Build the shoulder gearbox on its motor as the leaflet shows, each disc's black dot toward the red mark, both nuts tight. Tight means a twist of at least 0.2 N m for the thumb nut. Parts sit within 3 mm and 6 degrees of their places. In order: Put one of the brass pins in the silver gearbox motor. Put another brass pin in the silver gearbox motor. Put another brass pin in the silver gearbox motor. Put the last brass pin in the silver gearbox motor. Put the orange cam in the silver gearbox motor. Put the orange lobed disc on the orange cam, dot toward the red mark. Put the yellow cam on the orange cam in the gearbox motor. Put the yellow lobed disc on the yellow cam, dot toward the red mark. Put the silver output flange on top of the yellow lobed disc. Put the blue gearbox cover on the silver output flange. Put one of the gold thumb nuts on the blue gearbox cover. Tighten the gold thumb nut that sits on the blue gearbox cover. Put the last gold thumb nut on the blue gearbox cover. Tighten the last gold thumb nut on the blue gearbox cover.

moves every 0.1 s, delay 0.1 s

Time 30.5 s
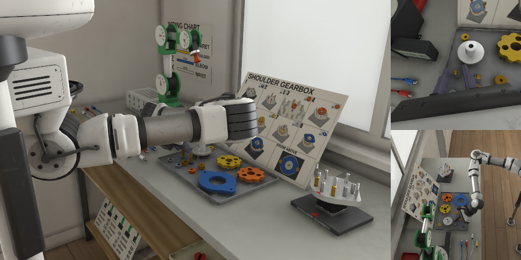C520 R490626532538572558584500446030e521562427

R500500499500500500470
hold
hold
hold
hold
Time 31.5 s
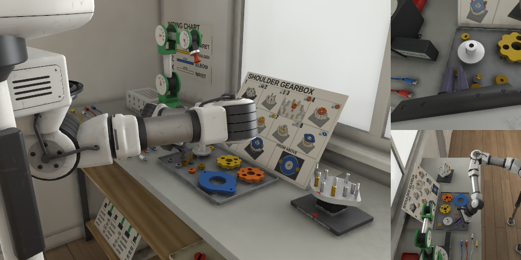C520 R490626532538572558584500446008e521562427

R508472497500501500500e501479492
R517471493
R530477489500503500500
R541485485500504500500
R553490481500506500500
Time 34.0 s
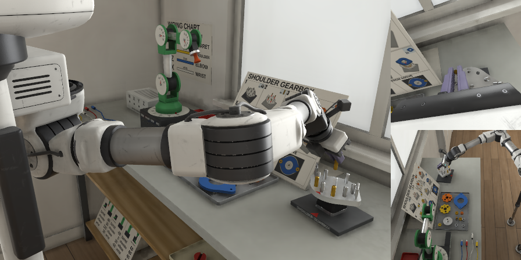C520 R594603462558572537553501415008e515549362

R500505500
hold
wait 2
R499501500
R499503499
R499505499
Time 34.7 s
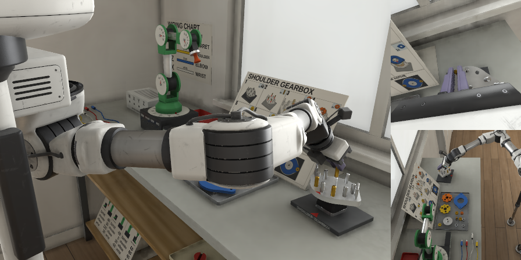C520 R594607461558572537553501415008e515551362

R500505500
R500505500
R500505500
R500505500
R500506500
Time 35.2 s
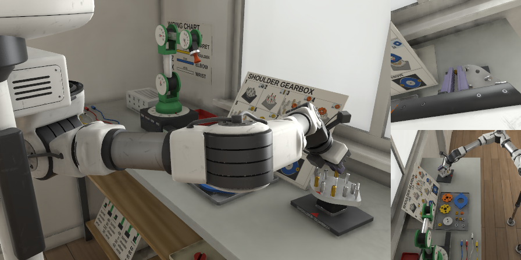C520 R594609461558572537553501415008e515552362

R500504500
hold
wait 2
R500500500500500500514
R500500500500500500507
hold
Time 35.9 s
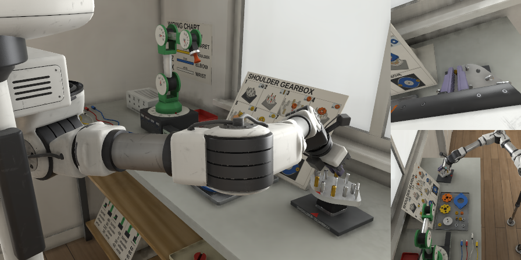C520 R594611461558572537553501415008e515553362

hold
hold
hold
hold
hold
R499491500
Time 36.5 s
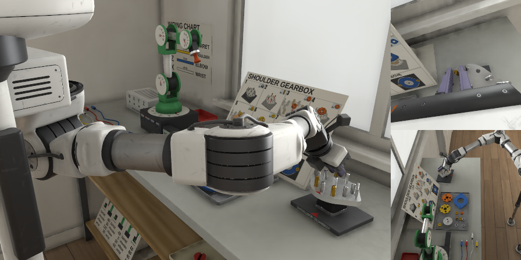C520 R594611461558572537553501415015e515553362

R498481501
R491470505
R483466510500499500514
R471475516500497500500
R462490521500496500500
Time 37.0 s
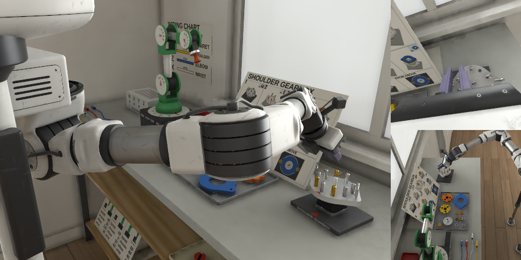C520 R589599464558572538554501416015e514547362

R453504527500495500500
R448510530499494500500e503496508
R445513532499494500500e505498511
R444513532500494500500e507501514
R444514532500494500500e509506517
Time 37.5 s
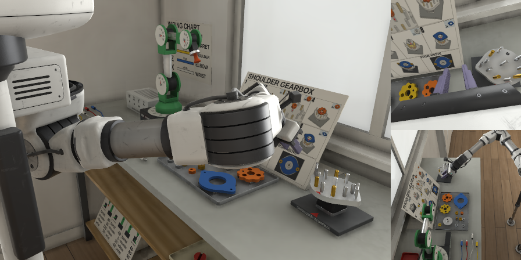C520 R564601478555572542561500421029e515544364

R443513532500494500500e510506522
R443514532500494501500e511508526
R443513532500494501500e511507530
R443514532500494500500e511507536
R443514532500494500500
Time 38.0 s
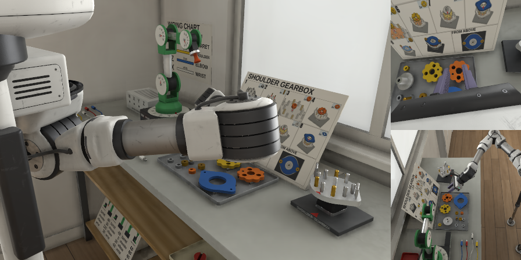C520 R539607492550572548568501427029e520547375

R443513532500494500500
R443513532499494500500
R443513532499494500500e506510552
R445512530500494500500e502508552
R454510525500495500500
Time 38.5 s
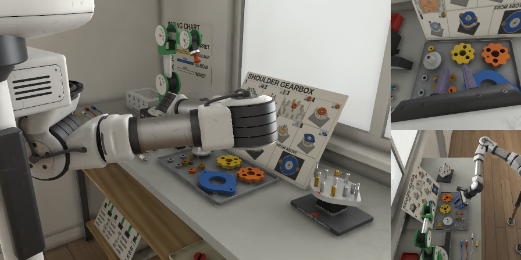C520 R507614509545572553576500435029e524553398

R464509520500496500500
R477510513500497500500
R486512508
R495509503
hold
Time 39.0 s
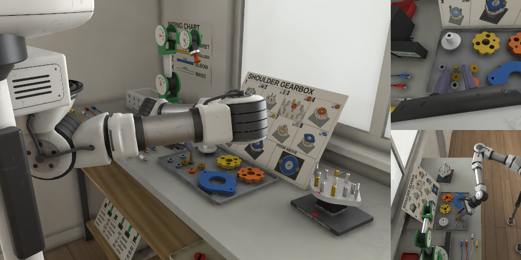C520 R494619517542572555579500439029e524557415

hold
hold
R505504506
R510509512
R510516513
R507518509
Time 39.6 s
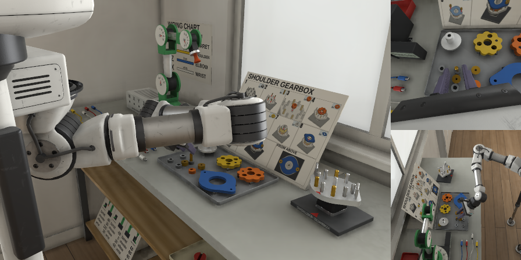C520 R496622519542572555579500439029e524559416

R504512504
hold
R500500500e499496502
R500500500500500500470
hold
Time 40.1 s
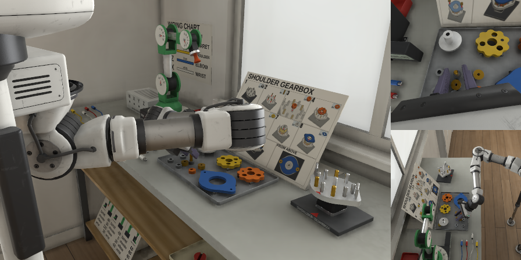C520 R497626522542572555579500439029e524562418

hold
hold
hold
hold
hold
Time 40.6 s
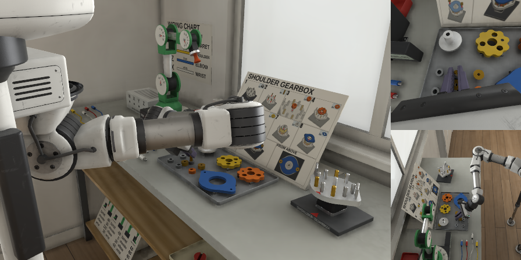C520 R497626522542572555579500439009e524561418

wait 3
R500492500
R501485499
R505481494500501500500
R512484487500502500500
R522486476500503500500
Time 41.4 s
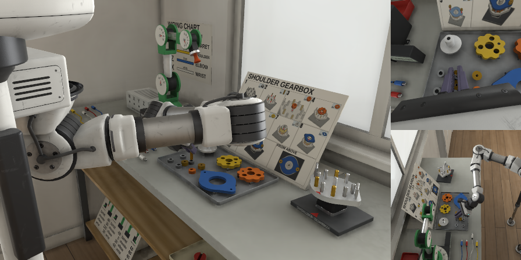C520 R498623521542572555579500439009e524558416

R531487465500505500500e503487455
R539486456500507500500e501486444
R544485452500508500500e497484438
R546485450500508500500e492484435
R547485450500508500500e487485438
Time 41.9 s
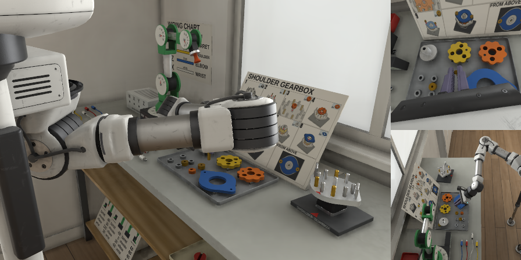C520 R514615503547572551573500432009e524552393

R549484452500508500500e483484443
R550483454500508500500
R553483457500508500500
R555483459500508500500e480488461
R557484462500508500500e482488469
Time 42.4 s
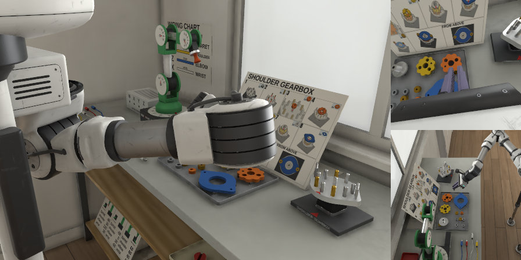C520 R536607482553572545564500423009e515545365

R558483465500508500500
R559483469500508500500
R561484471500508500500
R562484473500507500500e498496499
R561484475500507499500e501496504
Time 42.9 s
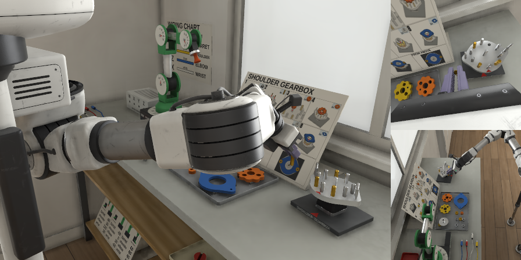C520 R568599462558573536552501415009e509542355

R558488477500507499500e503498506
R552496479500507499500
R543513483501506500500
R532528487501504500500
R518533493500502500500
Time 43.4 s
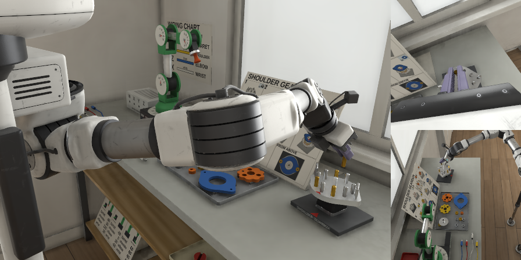C520 R596596451562573529542501409009e511543358

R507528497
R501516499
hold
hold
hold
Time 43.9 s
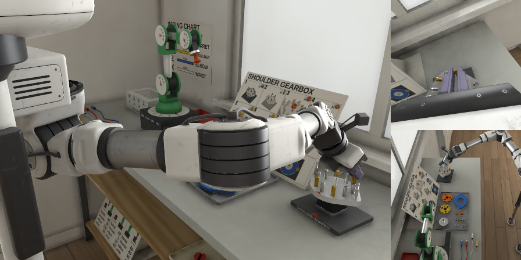C520 R601607449563573528540501409009e513550359

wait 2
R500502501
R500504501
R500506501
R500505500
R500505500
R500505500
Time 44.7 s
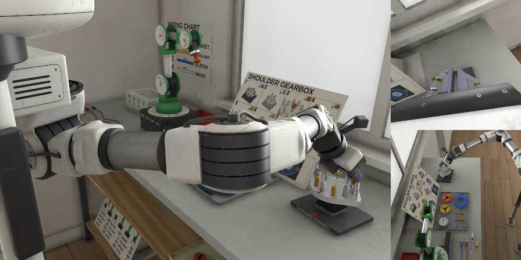C520 R601609450563573528540501409009e513551359

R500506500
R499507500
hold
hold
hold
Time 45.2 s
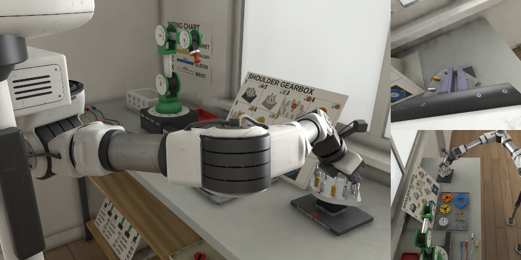C520 R601611450563572529540501409009e514552359

R499500500500500500514
R499500500500500500507
R500499500
hold
hold
hold
